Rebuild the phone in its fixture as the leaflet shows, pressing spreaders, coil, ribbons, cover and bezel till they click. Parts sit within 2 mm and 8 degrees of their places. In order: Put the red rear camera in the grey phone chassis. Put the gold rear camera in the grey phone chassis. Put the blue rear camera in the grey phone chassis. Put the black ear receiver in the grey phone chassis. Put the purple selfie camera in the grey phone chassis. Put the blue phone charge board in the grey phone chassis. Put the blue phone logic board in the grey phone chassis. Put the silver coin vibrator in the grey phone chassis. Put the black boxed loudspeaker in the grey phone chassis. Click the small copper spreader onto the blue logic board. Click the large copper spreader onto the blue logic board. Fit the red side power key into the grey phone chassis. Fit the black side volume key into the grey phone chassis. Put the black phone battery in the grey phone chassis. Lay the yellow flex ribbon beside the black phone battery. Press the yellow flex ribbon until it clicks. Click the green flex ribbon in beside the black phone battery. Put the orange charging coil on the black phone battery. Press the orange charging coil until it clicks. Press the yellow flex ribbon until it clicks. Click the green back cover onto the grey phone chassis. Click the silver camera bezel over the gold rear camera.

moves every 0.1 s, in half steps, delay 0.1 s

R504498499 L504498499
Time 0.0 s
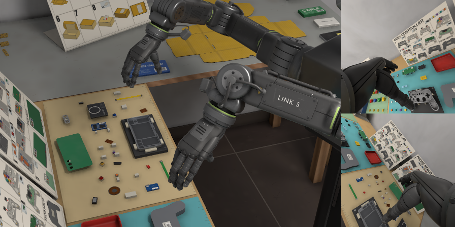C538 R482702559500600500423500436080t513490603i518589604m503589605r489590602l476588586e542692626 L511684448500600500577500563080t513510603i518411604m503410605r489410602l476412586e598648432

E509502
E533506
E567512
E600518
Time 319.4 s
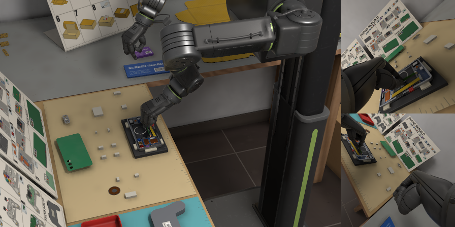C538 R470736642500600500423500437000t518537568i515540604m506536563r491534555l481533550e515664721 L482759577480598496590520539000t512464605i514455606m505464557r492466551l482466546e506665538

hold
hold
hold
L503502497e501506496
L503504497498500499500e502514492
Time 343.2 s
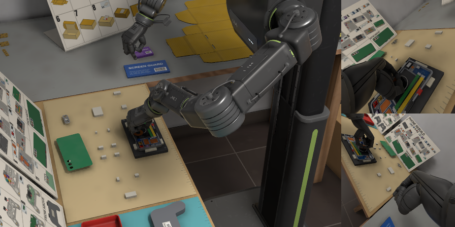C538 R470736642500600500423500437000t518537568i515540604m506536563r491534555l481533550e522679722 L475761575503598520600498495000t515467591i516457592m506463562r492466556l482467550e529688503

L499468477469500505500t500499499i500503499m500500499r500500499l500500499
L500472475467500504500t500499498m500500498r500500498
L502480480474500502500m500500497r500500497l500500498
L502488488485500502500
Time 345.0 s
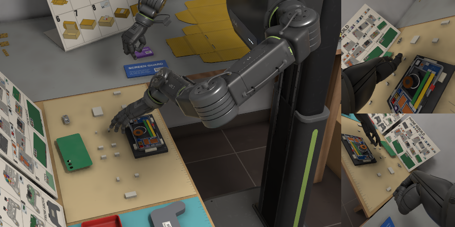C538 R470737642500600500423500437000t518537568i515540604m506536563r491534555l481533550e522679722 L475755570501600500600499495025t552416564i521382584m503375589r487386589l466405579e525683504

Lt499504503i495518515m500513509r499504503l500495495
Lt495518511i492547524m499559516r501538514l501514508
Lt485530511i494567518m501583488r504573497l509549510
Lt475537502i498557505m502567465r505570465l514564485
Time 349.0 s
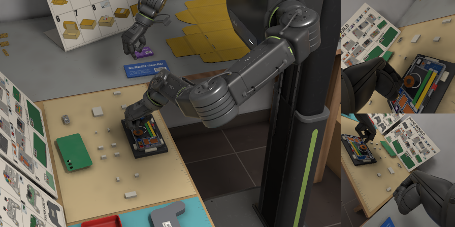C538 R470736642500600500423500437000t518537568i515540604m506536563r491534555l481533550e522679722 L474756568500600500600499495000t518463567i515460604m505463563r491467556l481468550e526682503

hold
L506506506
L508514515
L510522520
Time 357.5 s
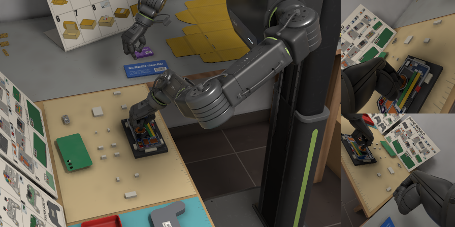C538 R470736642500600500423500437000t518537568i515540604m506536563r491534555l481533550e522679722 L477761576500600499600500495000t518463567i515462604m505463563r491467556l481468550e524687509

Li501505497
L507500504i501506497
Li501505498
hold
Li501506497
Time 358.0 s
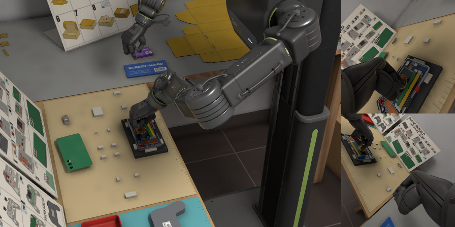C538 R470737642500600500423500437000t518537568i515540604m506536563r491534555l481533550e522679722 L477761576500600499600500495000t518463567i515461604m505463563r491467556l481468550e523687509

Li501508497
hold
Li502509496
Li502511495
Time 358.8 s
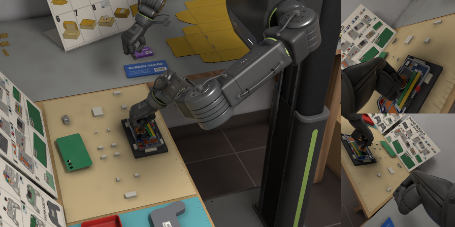C538 R470737642500600500423500437000t518537568i515540604m506536563r491534555l481533550e522679722 L477761576500600499600500495000t518463567i515462604m505463563r491467556l481468550e523687509

L513478504
L515474505
L515480505
hold
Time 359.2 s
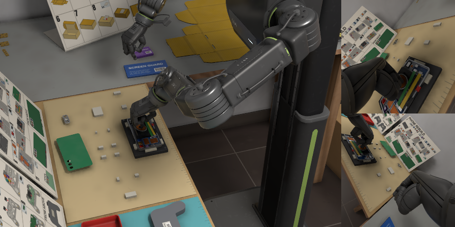C538 R470737642500600500423500437000t518537568i515540604m506536563r491534555l481533550e522678722 L478757576499600499600501495000t518463567i515462604m505463563r491467556l481468550e524686508

hold
hold
hold
L503504503
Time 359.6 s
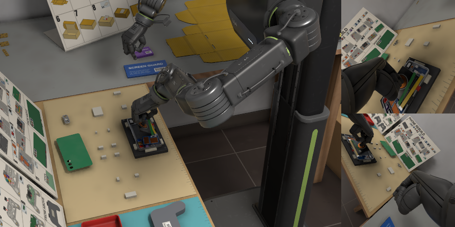C538 R470737642500600500423500437000t518537568i515540604m506536563r491534555l481533550e522679722 L478756577500600499600500495000t518463567i515463603m505463563r491467556l481468550e524686508

L501508503
L501512503
L502514501
L502514501
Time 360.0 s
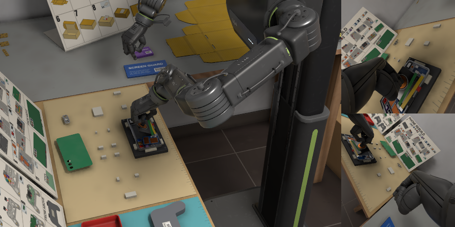C538 R470737642500600500423500437000t518537568i515540604m506536563r491534555l481533550e522679722 L478757576500600499600500495000t518463567i515463603m505463563r491467556l481468550e524686508

L504514501
L506512502
L506510502
Le497498503
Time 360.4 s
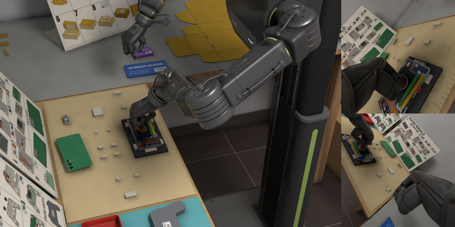C538 R470737642500600500423500437000t518537568i515540604m506536563r491534555l481533550e522679722 L477759576500600499600500495000t518463567i515462604m505463563r491467556l481468550e524687508

hold
hold
hold
L506502502
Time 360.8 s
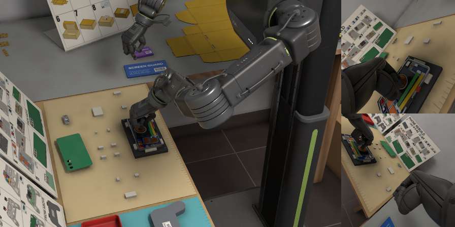C538 R470737642500600500423500437000t518537568i515540604m506536563r491534555l481533550e522678722 L477760576500600499600500495000t518463567i515462604m505463563r491467556l481468550e523687509

L506504502
L506506500
hold
hold
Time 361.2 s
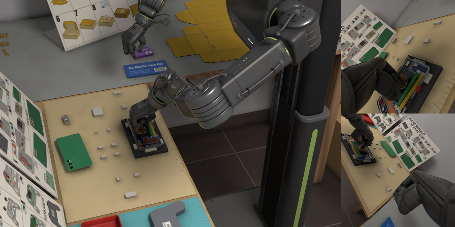C538 R470737642500600500423500437000t518537568i515540604m506536563r491534555l481533550e522679722 L477761576500600499600500495000t518463567i515462604m505463563r491467556l481468550e523687509

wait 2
L504500501
L501500503
L501498503
L501496503
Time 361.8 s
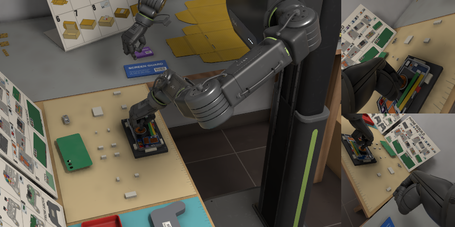C538 R470737642500600500423500437000t518537568i515540604m506536563r491534555l481533550e522679722 L477761576500600499600500495000t518463567i515463603m505463563r491467556l481468550e523687509

L501492503
hold
L504492501
hold
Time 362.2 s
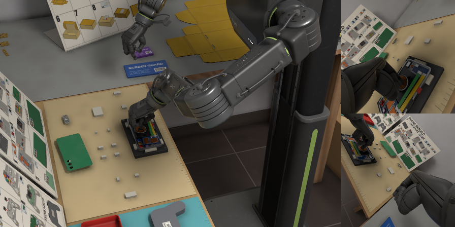C538 R470736642500600500423500437000t518537568i515540604m506536563r491534555l481533550e522679722 L476760576500600499600500495000t518463567i515465603m505463563r491467556l481468550e523687509

hold
hold
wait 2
Rt502502501i499505502m500500501
Rt512512505i498526504m499500512r500499506l500500501
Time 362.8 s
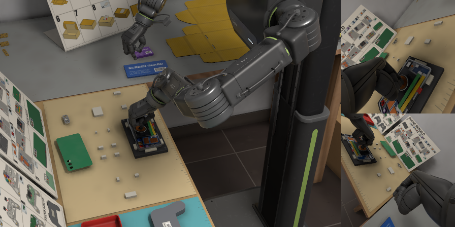C538 R470737642500600500423500437000t518537568i515540604m506536563r491534555l481533550e522679722 L476760576500600499600500495000t518463567i515465602m505463563r491467556l481468550e523687509

Rt522524506i501553497m498524538r499507528l500499511
Rt525533501i504568478m498568536r496542544l493517533
Rt518535492i508554475m499585510r494579525l486554531
Rt508528486i507527481m500563487r495578496l483566510
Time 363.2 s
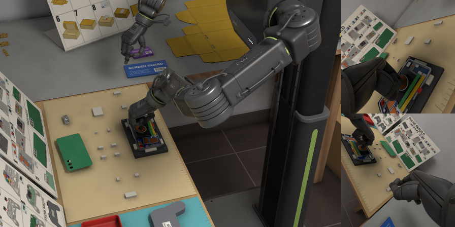C538 R470737642500600500423500437013t544565575i516602598m503581607r489556597l479539576e522679722 L476760576500600499600500495000t518463567i515465602m505463563r491467556l481468550e523687509

Rt499518487i505509491l491551488 Li501506497
Rt500507492i502500499m500506495l499517490
Rt497498503i502498502m500484510r500496503l501503497
Rt496490511i502490508m501436512r503455518l503483510
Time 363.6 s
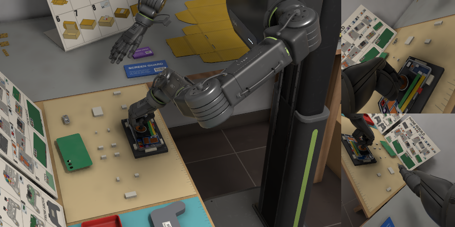C538 R470737642500600500423500437019t549587561i522614589m503623591r485620584l466599576e522679722 L476760576500600499600500495000t518463567i516465603m505463563r491467556l481468550e523687509

Rt489484516i503484510m501414480r505419498l510447505
Rt483482515i502484509m501435451r506425462l514435478
Rt486488507i501490505r507460451l510456460
Rt491495502i500496501r502492470l506487466 Li500506497
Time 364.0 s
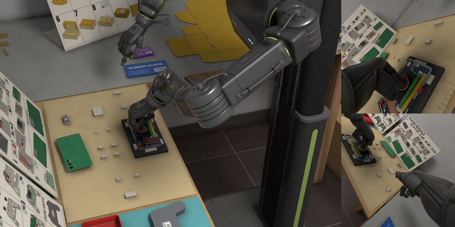C538 R470737642500600500423500437000t534569579i524594602m504534566r492533570l477535570e522679722 L476760576500600499600500495000t518463567i516465603m505463563r491467556l481468550e523686509

Ri500497501m500501494r499500491l502500486 Li500505497
Rt499499500i500502498r500501495l501501496
R504502495499496502500i500503498 L505500504i499502500
R505508483497490501500i500504498 L504502499i498493504
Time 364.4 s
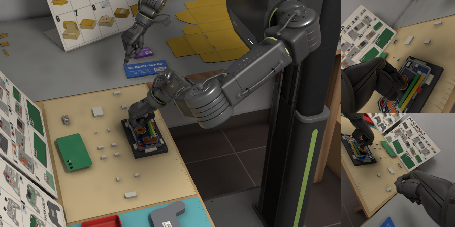C538 R470736642500600500423500437000t528566580i524589604m505534554r492532551l481532546e522679722 L477760576500600499600500495000t518463567i517469600m505463563r491467556l481468550e523687509

R507518464495482503500i500504498 L505506497i498492504
R510526449491470503500 L507506498i499496502
R510532436489464507500 L507504498i499497501
R510534428487458508500i501503498
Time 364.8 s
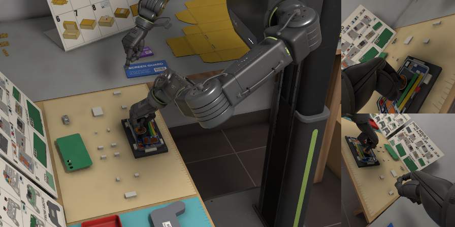C538 R471740636499600496431497428000t528566580i523589604m505534554r492532550l482532546e522688719 L477761576500600499600500495000t518463567i515461604m505463563r491467556l481468550e523687509

R511538424487458508500i501503498 L504502499
R511538424487456507500i501503498
R511538424487456507500 Li500499500
R511538426487456507500i500503498
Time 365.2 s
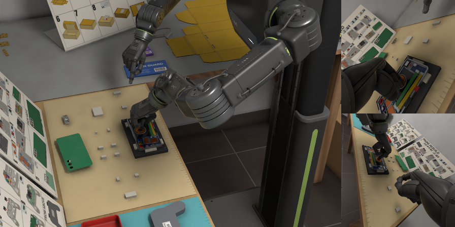C538 R472746624496599489450489414000t528566580i524589604m505534554r492532550l482532546e520699713 L477760576500600500600500495000t518463567i515460604m505463563r491467556l481468550e524687509

R511538426485456508500i500503498 Li500498501
R511538426485456508500i500503498
R511538426487458508500i501504498 Li499497501
R511540426487458507500
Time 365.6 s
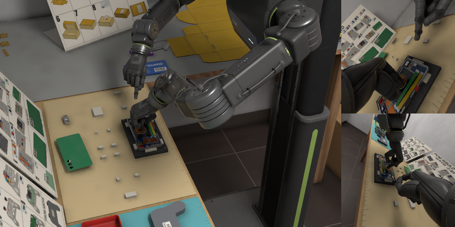C538 R474753611497598480474480405000t528566580i523589604m505534554r492532550l482532546e515707705 L478760576500600500600500495000t518463567i515460605m505463563r491467556l481468550e524687509

R508538429490464505500
R504534434492474504500
R501528444i500503498
R502520454497494503500i500503498
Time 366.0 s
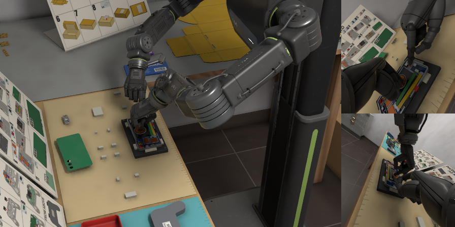C538 R474759600498597475493475404000t528566580i524589604m505534554r492532550l482532546e512713695 L478760576500600500600500495000t518463567i514460605m505463563r491467556l481468550e524687509

R501514469499498502500i500503498
Ri500503498
R502502492i501503498
Ri501503498
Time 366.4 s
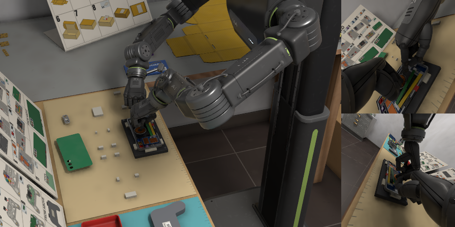C538 R474762595498597474495474404000t528566580i523589604m505534554r492532550l482532546e511716692 L478760576500600500600500495000t518463567i514460605m505463563r491467556l481468550e524687509

Ri501504498
hold
hold
Ri500503498
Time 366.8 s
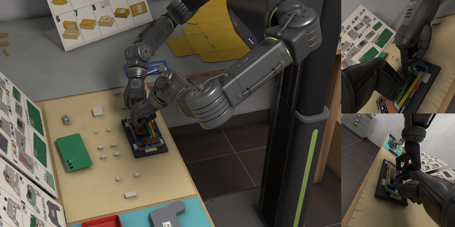C538 R474762595498597474495474404000t528566580i524589604m505534554r492532550l482532546e511716692 L478760576500600500600500495000t518463567i514460605m505463563r491467556l481468550e524687509

Ri500503498
Ri500503498
Ri500503498
Ri501503498
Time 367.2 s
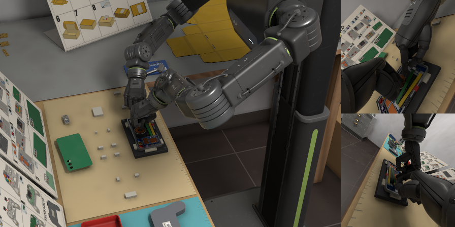C538 R474762595498597474495474404000t528566580i524589604m505534554r492532550l482532546e511716692 L478760576500600500600500495000t518463567i514460605m505463563r491467556l481468550e524687509

Ri501503498
Ri501504498
hold
hold
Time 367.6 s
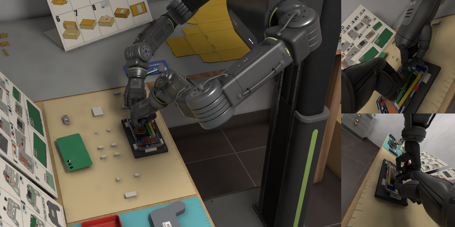C538 R474762595498597474495474404000t528566580i524589604m505534554r492532550l482532546e511716692 L478760576500600500600500495000t518463567i514460605m505463563r491467556l481468550e524687509

Ri500503498
Ri500503498
Ri500503498
Ri500503498
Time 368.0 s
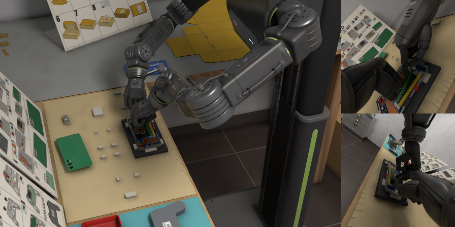C538 R474762595498597474495474404000t528566580i524589604m505534554r492532550l482532546e511716692 L478760576500600500600500495000t518463567i514460605m505463563r491467556l481468550e524687509

Ri500503498
Ri501503498
Ri501504498
hold
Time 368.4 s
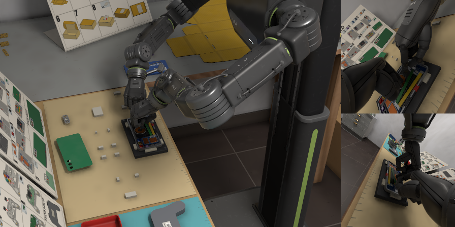C538 R474762595498597474495474404000t528566580i524589604m505534554r492532550l482532546e511716692 L478760576500600500600500495000t518463567i514460605m505463563r491467556l481468550e524687509

hold
Ri500503498
Ri500503498
Ri500503498
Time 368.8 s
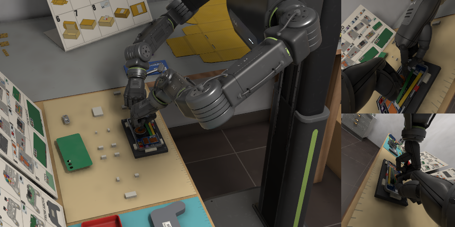C538 R474762595498597474495474404000t528566580i524589604m505534554r492532550l482532546e511716692 L478760576500600500600500495000t518463567i514460605m505463563r491467556l481468550e524687509

Ri501503498
Ri501503498 Li499497501
Ri501503498
Ri500504498
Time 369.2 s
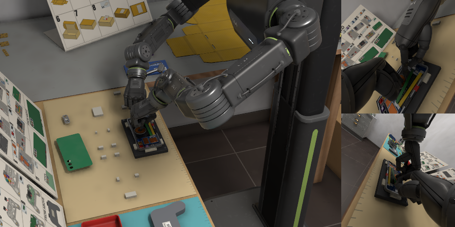C538 R474762595498597474495474404000t528566580i524589604m505534554r492532550l482532546e511716692 L478760576500600500600500495000t518463567i514460605m505463563r491467556l481468550e524687509

hold
hold
hold
hold
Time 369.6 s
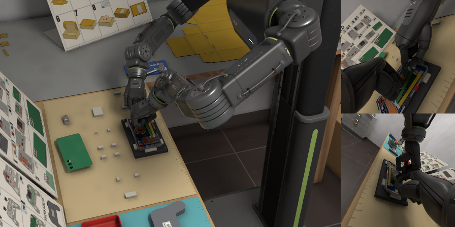C538 R474762595498597474495474404000t528566580i524589604m505534554r492532550l482532546e511716692 L478760576500600500600500495000t518463567i514460605m505463563r491467556l481468550e524687509

hold
hold
hold
hold
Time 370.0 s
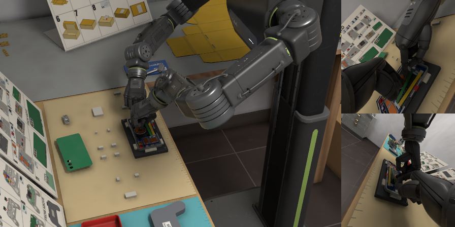C538 R474762595498597474495474404000t528566580i524589604m505534554r492532550l482532546e511716692 L478760576500600500600500495000t518463567i514460605m505463563r491467556l481468550e524687509

hold
Li500498501
hold
hold
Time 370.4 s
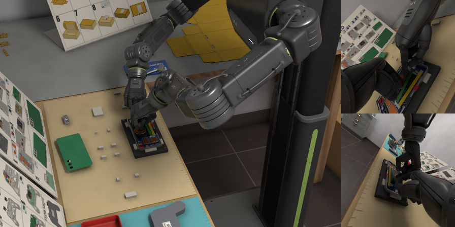C538 R474762595498597474495474404000t528566580i524589604m505534554r492532550l482532546e511716692 L478760576500600500600500495000t518463567i514460605m505463563r491467556l481468550e524687509

hold
hold
Li499499500
hold
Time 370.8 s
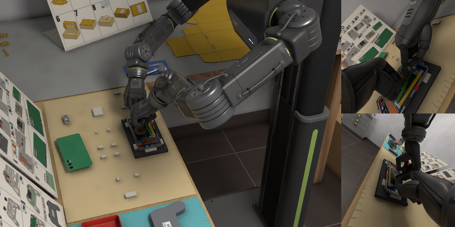C538 R474762595498597474495474404000t528566580i524589604m505534554r492532550l482532546e511716692 L478760576500600500600500495000t518463567i515460605m505463563r491467556l481468550e524687509

hold
hold
hold
hold
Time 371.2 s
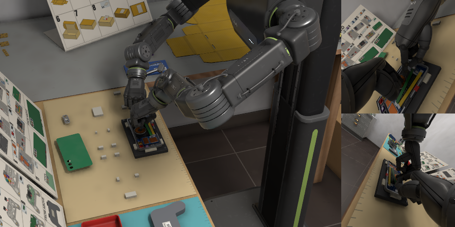C538 R474762595498597474495474404000t528566580i524589604m505534554r492532550l482532546e511716692 L477760576500600500600500495000t518463567i514460604m505463563r491467556l481468550e524687509

hold
Li500500501
hold
Li500501500
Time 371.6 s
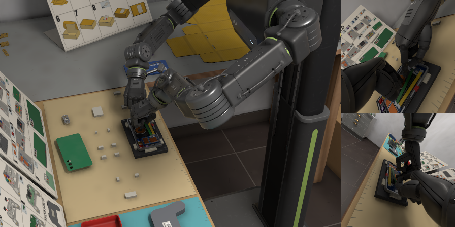C538 R474762595498597474495474404000t528566580i524589604m505534554r492532550l482532546e511716692 L478760576500600500600500495000t518463567i514460605m505463563r491467556l481468550e524687509

Li500499500
hold
Li499498501
Li499498501
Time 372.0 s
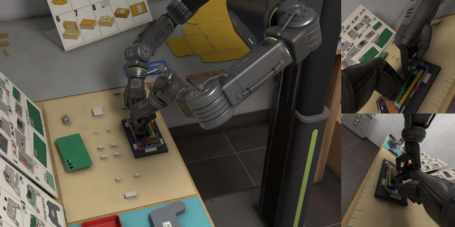C538 R474762595498597474495474404000t528566580i524589604m505534554r492532550l482532546e511716692 L477761576500600500600500495000t518463567i515461604m505463563r491467556l481468550e524687509

Li499497501
hold
hold
hold
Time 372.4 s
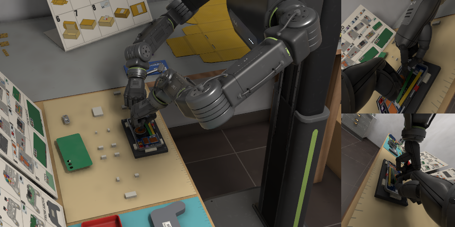C538 R474762595498597474495474404000t528566580i524589604m505534554r492532550l482532546e511716692 L478760576500600500600500495000t518463567i514460605m505463563r491467556l481468550e524687509

hold
hold
hold
hold
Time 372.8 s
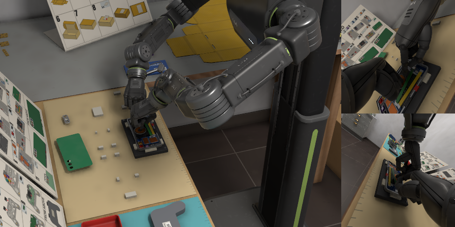C538 R474762595498597474495474404000t528566580i524589604m505534554r492532550l482532546e511716692 L478760576500600500600500495000t518463567i514460605m505463563r491467556l481468550e524687509

hold
hold
hold
hold
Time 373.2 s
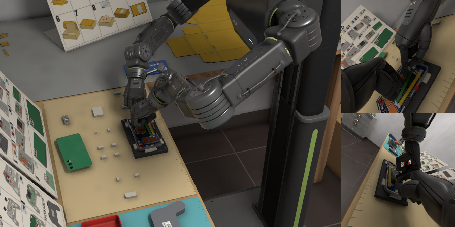C538 R474762595498597474495474404000t528566580i524589604m505534554r492532550l482532546e511716692 L478760576500600500600500495000t518463567i514460605m505463563r491467556l481468550e524687509

hold
hold
hold
hold
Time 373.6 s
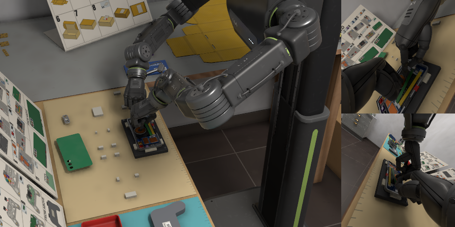C538 R474762595498597474495474404000t528566580i524589604m505534554r492532550l482532546e511716692 L478760576500600500600500495000t518463567i514460605m505463563r491467556l481468550e524687509

hold
hold
hold
hold
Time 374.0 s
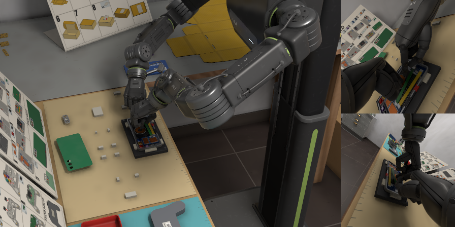C538 R474762595498597474495474404000t528566580i524589604m505534554r492532550l482532546e511716692 L478760576500600500600500495000t518463567i514460605m505463563r491467556l481468550e524687509

hold
hold
hold
hold
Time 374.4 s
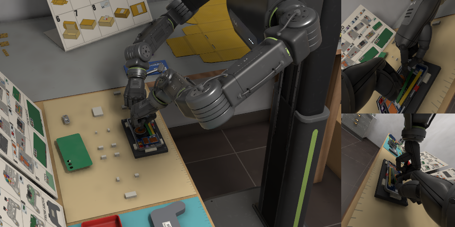C538 R474762595498597474495474404000t528566580i524589604m505534554r492532550l482532546e511716692 L478760576500600500600500495000t518463567i514460605m505463563r491467556l481468550e524687509

hold
hold
hold
hold
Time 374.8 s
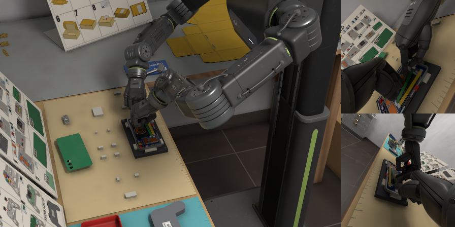C538 R474762595498597474495474404000t528566580i524589604m505534554r492532550l482532546e511716692 L478760576500600500600500495000t518463567i514460605m505463563r491467556l481468550e524687509

hold
hold
hold
hold
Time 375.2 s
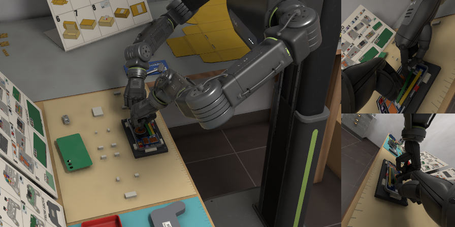C538 R474762595498597474495474404000t528566580i524589604m505534554r492532550l482532546e511716692 L478760576500600500600500495000t518463567i514460605m505463563r491467556l481468550e524687509

hold
hold
hold
hold
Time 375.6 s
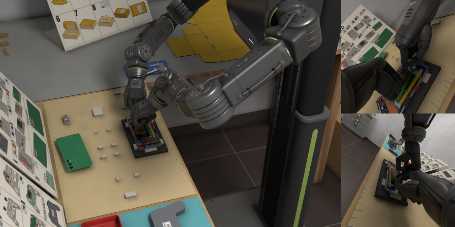C538 R474762595498597474495474404000t528566580i524589604m505534554r492532550l482532546e511716692 L478760576500600500600500495000t518463567i514460605m505463563r491467556l481468550e524687509

hold
hold
hold
hold
